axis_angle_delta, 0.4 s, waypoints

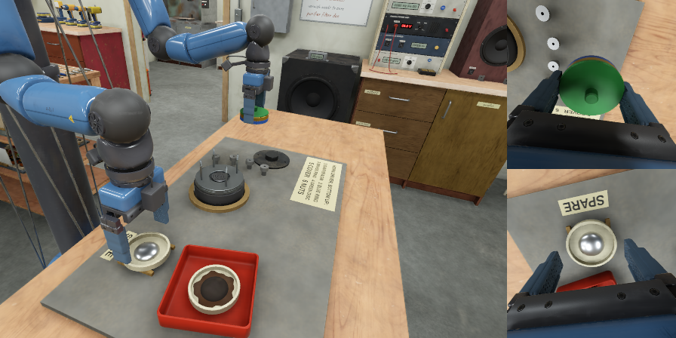R 418 -351 916, 0 0 -100, 16 99 0, 94. L 531 106 998, 0 0 -100, 16 99 0, 85. Base. Camera 655 -673 1287, -12 84 -52, 98 18 7

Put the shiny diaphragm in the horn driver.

right position: 0.0 0.0 -3.1; rotation: 0.45 -0.44 0.78 0.5
left position: 0.0 0.0 0.1; gripper: 7.5
base: 0.0 0.0 0.0
